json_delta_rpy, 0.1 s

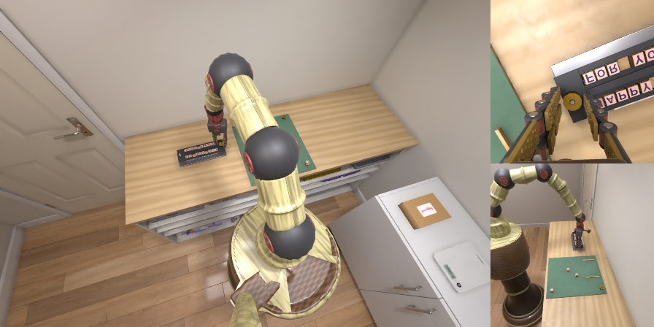R 631 -152 62, -1 0 -100, 65 76 -1, 34. Base. Camera 32 149 1015, 38 -30 -88, -62 -79 0

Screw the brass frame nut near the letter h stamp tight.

{"arm": {"grip": 0.17}}
